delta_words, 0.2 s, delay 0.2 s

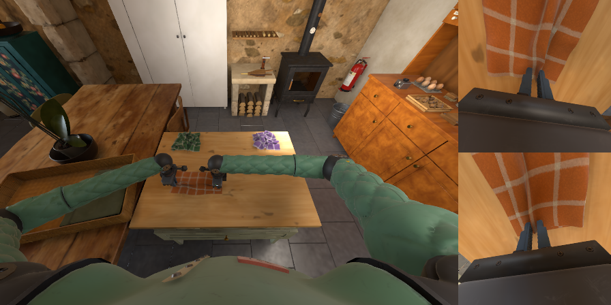R -57 812 427, -1 100 0, 5 0 100, 12. L -312 810 439, 0 100 0, -5 0 -100, 12. Base. Head 0 50. Camera 1609, 0 77 64, 100 0 0

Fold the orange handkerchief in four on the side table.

R left 1 near 6 tipaway 0 open 12 L down 1 near 7 tipaway 0 open 12
